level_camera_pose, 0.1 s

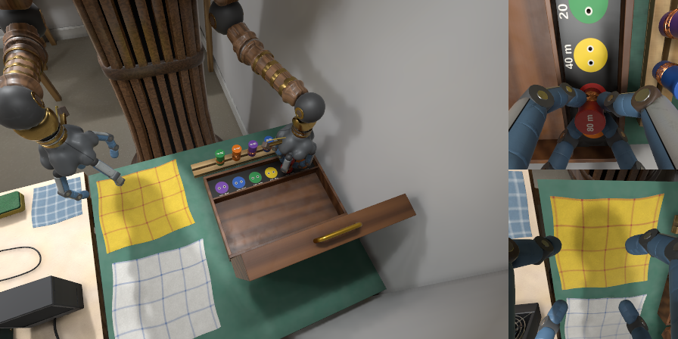R -368 720 371, 13 99 5, 91 -10 -41, 111, tips 0 -65 179, 65 0 179, 0 66 179, -65 0 179. L 202 847 513, 0 100 -1, -90 0 44, 25, tips 0 20 178, 24 -1 179, -1 -24 179, -20 0 178. Camera 922, 8 87 49, 100 -9 0
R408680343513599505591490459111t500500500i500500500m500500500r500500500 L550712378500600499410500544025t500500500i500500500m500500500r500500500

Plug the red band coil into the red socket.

R408680343513599505591490459112 L550712378500600499410500544010t500501500i500500501m500501500r500500501
